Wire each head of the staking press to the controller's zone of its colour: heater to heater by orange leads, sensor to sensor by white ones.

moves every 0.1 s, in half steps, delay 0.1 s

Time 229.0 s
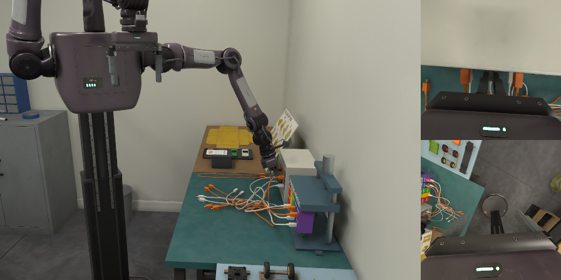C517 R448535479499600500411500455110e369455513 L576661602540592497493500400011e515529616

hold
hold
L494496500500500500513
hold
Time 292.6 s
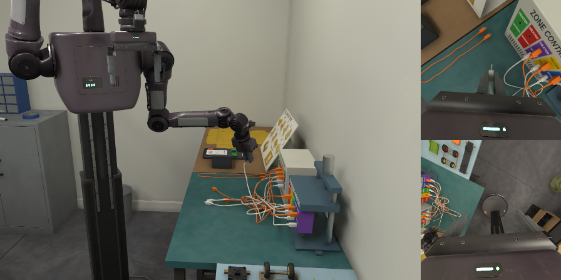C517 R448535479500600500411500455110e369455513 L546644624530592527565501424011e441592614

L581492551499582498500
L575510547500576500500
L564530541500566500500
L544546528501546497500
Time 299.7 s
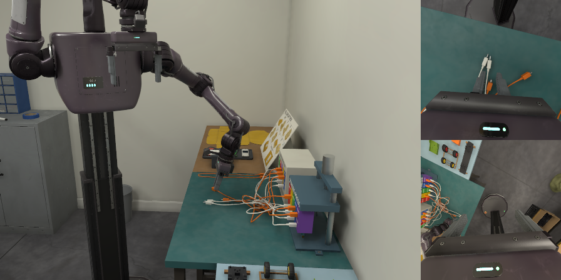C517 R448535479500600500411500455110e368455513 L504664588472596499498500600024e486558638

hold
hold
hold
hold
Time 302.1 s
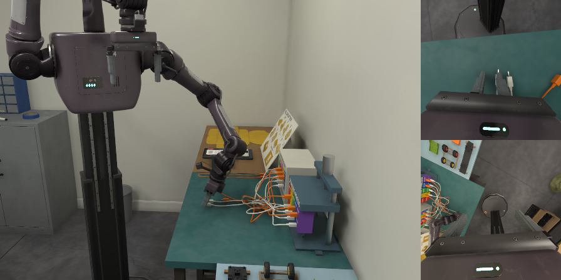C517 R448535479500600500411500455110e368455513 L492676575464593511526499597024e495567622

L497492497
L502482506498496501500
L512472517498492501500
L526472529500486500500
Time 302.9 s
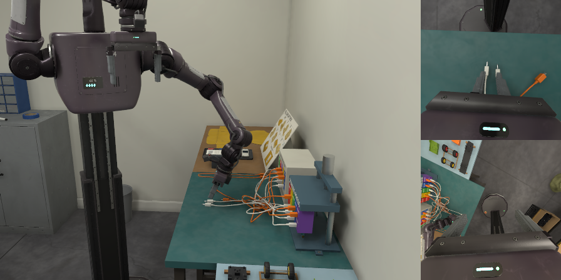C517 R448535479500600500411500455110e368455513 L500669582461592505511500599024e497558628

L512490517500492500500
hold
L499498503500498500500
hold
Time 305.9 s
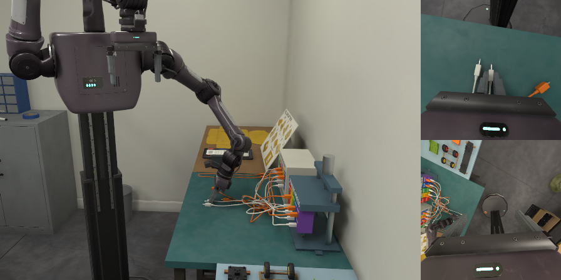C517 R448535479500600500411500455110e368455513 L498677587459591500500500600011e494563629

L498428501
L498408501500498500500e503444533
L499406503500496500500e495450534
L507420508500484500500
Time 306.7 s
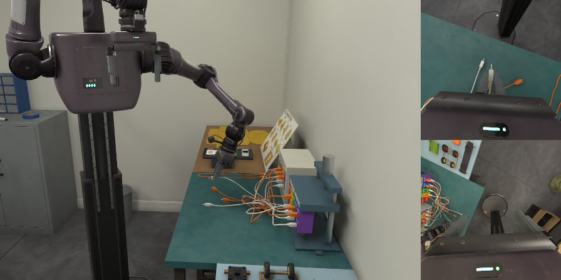C517 R448535479500600500411500455110e368455513 L506650590461591488469500595011e486549643

L561488539500418500500
L561490537500418500500
L562490537499416498500
L564488536499416498500
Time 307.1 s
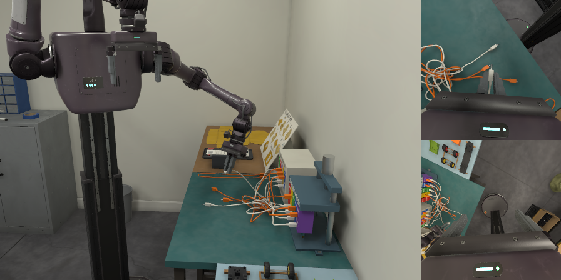C517 R448535479500600500411500455110e368455513 L518648597473591469424499565011e477552647

L562488537500418500500
L563490539500418500500
L563490539500418500500
L563488539502418499500
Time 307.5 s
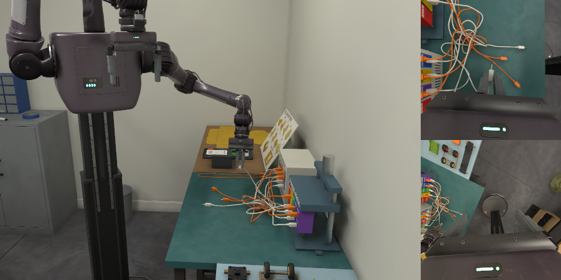C517 R448535479500600500411500455110e368455513 L533645605497591459400499507011e467557648

L562488537501418497500e468542482
L562488537499416498500e473554472
L561488539500416500500e485546471
L561490539500418500500
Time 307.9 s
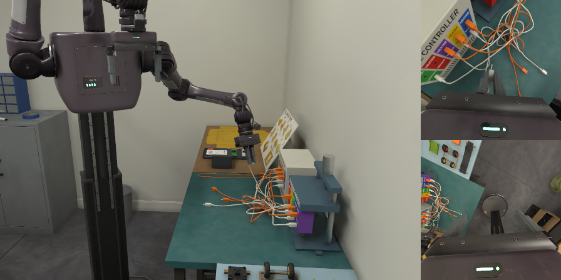C517 R448535479500600500411500455110e368455513 L547643613522591465416500446011e460566645

L563494539502418499500
L561508537502420499500
L554524536499428498500
L540542528499444498500
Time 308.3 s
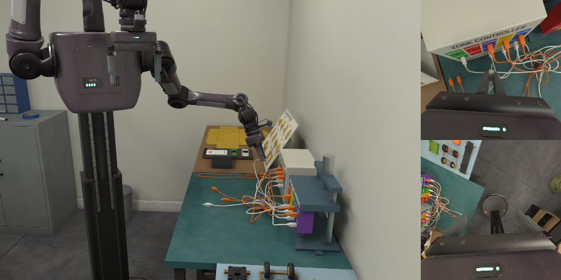C517 R448535479500600500411500455110e369455512 L563644622539591487470500405011e462574637

L525556516502464499500
L514560508502482499500
L505556502
L503540501
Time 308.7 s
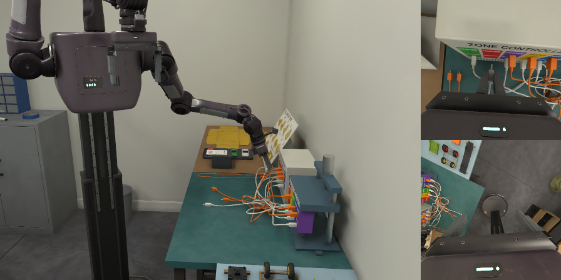C517 R448535479500600500411500455110e368455513 L569655625541591497493500400011e465578633

L500520500
L500506500
hold
L497498499
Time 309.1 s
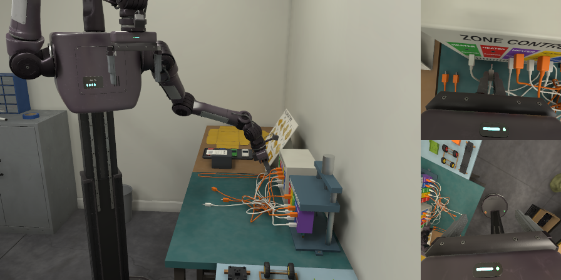C517 R448535479500600500411500455110e368455513 L570661626541591497493500400011e466579632

hold
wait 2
L501498502
L504498501
L508498499
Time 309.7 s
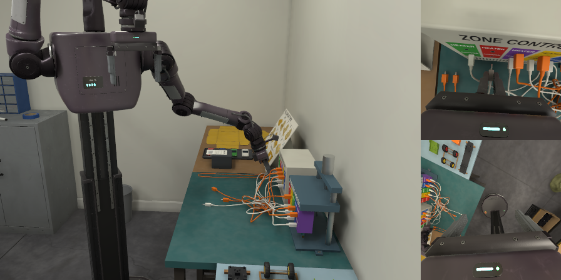C517 R448535479500600500411500455110e368455513 L570661625541591497493500400011e467579632

L509498501
L509498501
L509498501
L513498502
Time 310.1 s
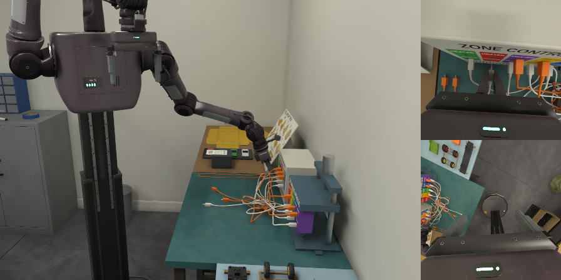C517 R448535479500600500411500455110e368455513 L572661625541591497493500400011e469578631

L517496500
L517498500
L520498497499500498500
L523498498
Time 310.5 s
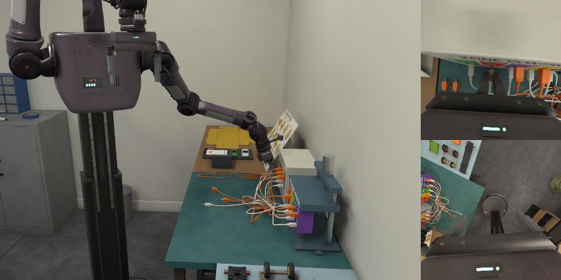C517 R447535479500600500411500455110e368455513 L576661625541591497493500400011e473578630

L525498497
L531498497
L531498497
L533498498
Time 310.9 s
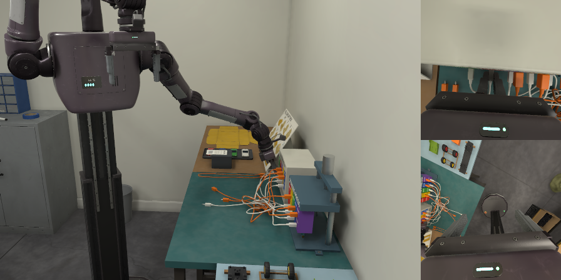C517 R447535479500600500411500455110e369455512 L577661625540592497493500400011e478577628

L532498499
L523498498
L513498500
L504498499
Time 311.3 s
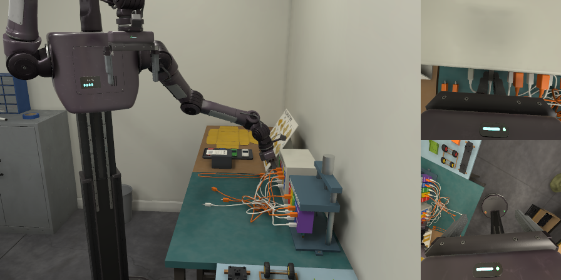C517 R447535479500600500411500455110e369455512 L577661625540592497493500400011e477577628

L496498499
L495498498
L495498498
hold
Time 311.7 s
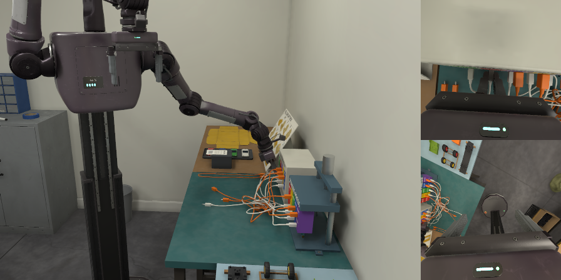C517 R448535479499600500411500455110e369455513 L577661625541591497493500400011e474578629

hold
L495498498500500500515
hold
hold
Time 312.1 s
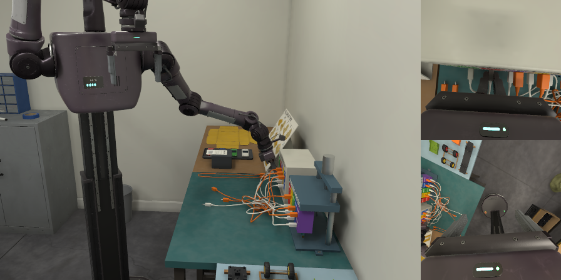C517 R448535479500600500411500455110e368455513 L577661625541591497493500400015e474578629

hold
L494496502
L492490503
L488478502
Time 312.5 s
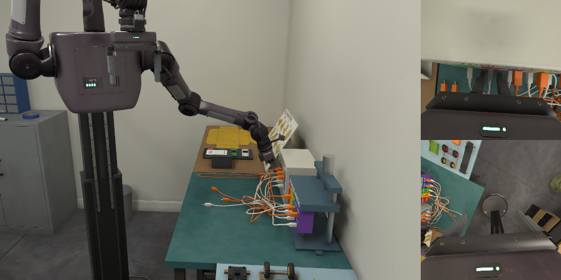C517 R448535479500600500411500455110e368455513 L577660625541591497493500400026e473578629

L470454500499502498500
L452432498499508498500
L440428492500526500500
L433440486501544502500
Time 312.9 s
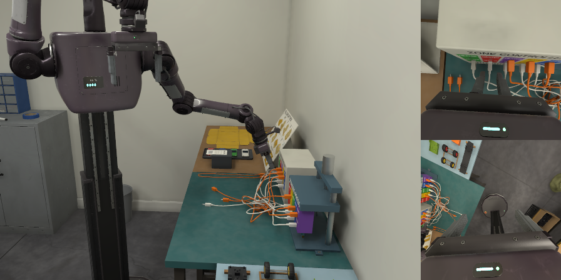C517 R448535479500600500411500455110e368455513 L570650625542591495488500401026e466577633

L436466477501562502500
L444488469499576503500
L449502465499580503500
L452508467501582502500
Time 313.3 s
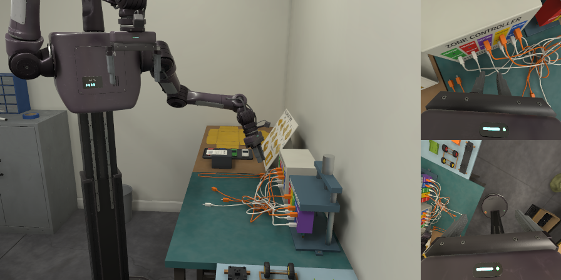C517 R448535479500600500411500455110e369455512 L555644618532591474437500423026e460570642

L452508467500584500500
L452508467500582500500
L450508467501582502500
L452508467501582502500
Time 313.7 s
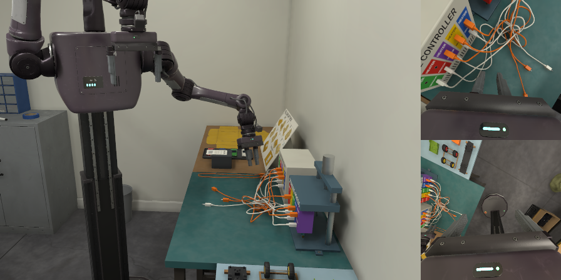C517 R448535479500600500411500455110e368455512 L545647611510592461403500475026e468562645

L452510468500582500500
L452510468502582499500
L452508468502582499500
L454508468500582500500
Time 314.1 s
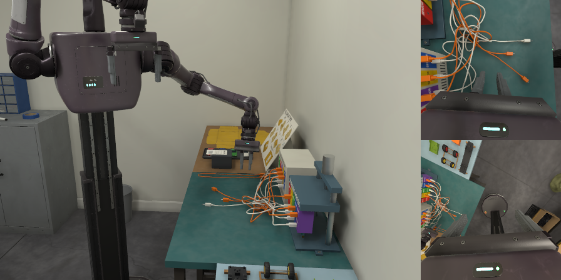C517 R448535479500600500411500455110e368455512 L535649604486592464407500537026e479556644

L452510468500582500500
L454510468501582497500
L460518468501582497500e567470467
L467528469500580500500e576472453
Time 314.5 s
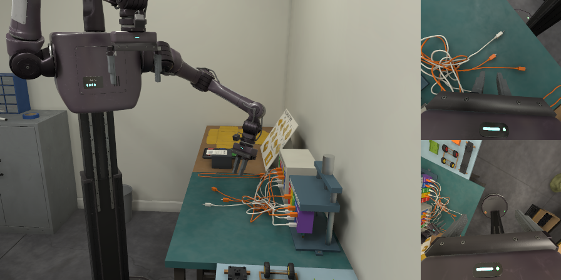C517 R448535479500600500411500455110e368455513 L526653597468592480447500585026e491550639

L478538470500576500500
L487544471499572498500
L492540477499560498500
L491534486501546497500
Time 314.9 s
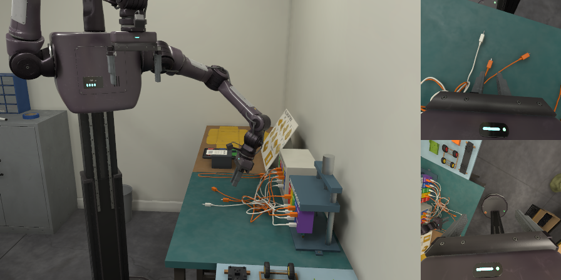C517 R448535479500600500411500455110e368455513 L523661591462593497493500600026e502549628

L491524493501528497500
L491512499500512500500
hold
hold
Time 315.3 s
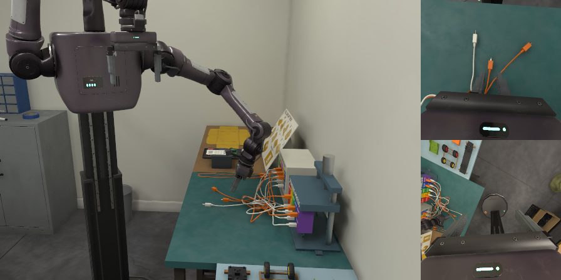C517 R448535479500600500411500455110e368455513 L522666589463593504512500599026e505552622

hold
L497498499
hold
hold
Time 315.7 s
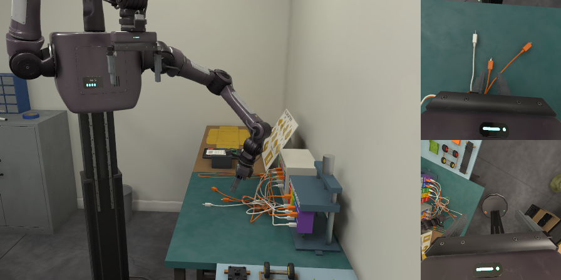C517 R448535479500600500411500455110e368455513 L522666589463593504511500599026e505552622

hold
L494502500
L489508500501500502500
L483522500
L477534500501500502500
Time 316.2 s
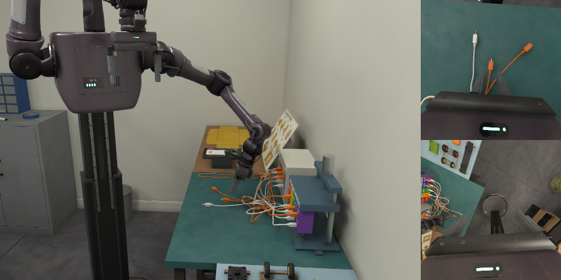C517 R448535479500600500411500455110e368455513 L521667589462592505511500599026e505555621

L473540501
L477540502
L484528502
L488512502
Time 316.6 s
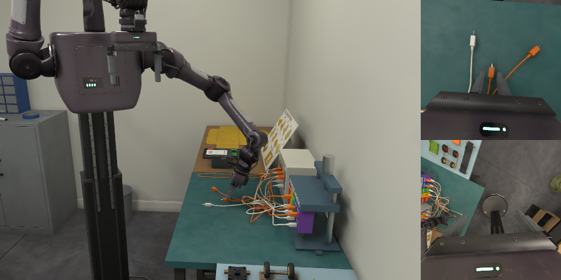C517 R448535479500600500411500455110e368455513 L517675589461592505511500599026e503560620

L494502502
hold
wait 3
L496498501500500500474
hold
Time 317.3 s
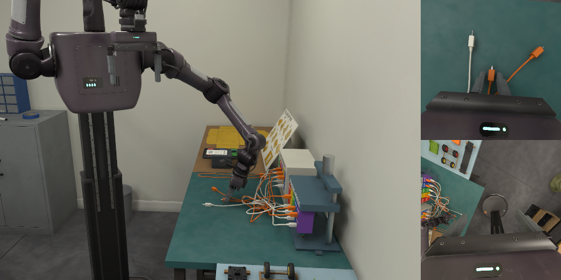C517 R448535479500600500411500455110e368455513 L516677589461592505511500599026e502561619

hold
hold
L498498501
hold
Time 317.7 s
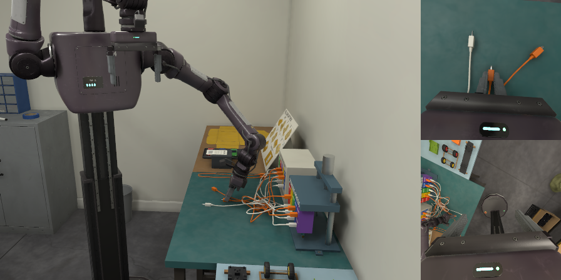C517 R448535479500600500411500455110e368455513 L516677589461592505511499599013e502561619

L498492501
L496484501
L498464501499498498500
L499438498500494500500
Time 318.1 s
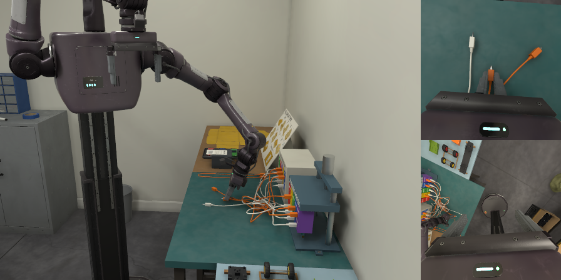C517 R448535479500600500411500455110e368455513 L516675589461592505511500599013e502560620

L507428489498482501500e507456525
L515438477498464501500
L526454465501444502500
L535468455501426502500
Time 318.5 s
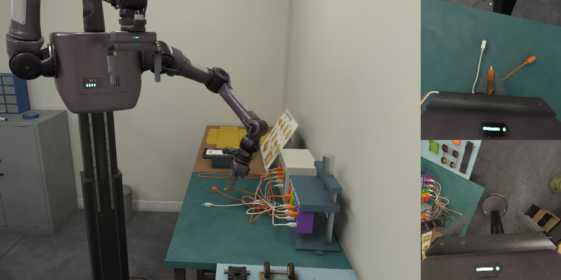C517 R448535479500600500411500455110e368455513 L519662586461592496491500600013e504551626

L539478450500418500500
L541480449500416500500
L541480449500416500500
L541480449497416499500
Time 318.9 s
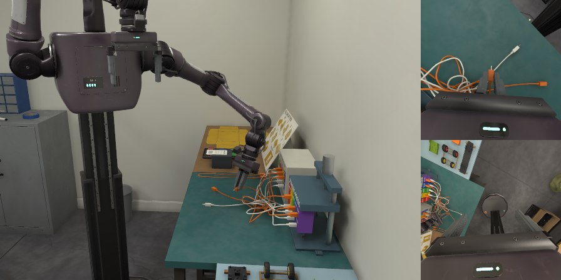C517 R448535479500600500411500455110e368455513 L528657574470592475435499576013e499554629

L541480449499414498500
L543480448500414500500
L543478448500416500500
L543478448499416498500
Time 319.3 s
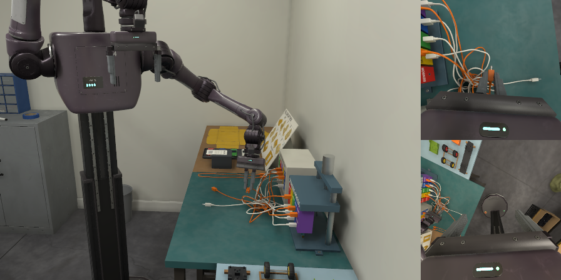C517 R448535479500600500411500455110e368455513 L539652561495592461401500513013e488565632

L543480448499414498500
L543478450497414499500
L542478451498416501500
L542480451500416500500e493550447
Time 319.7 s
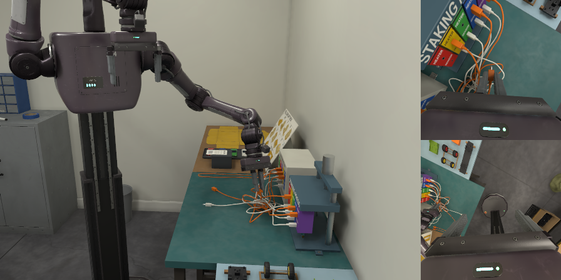C517 R448535479500600500411500455110e368455513 L548649551517592464410500457013e483572629

L543480450499416498500
L542480451499414498500
L540486453500418500500
L537496455500424500500
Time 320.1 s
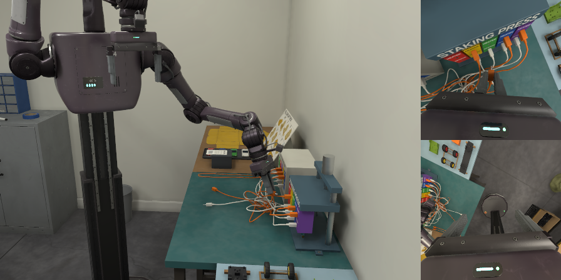C517 R448535479500600500411500455110e368455513 L558645539537592484461500408013e482585611

L529510464499440498500
L521524477499460498500
L514526491499478498500
L506514500
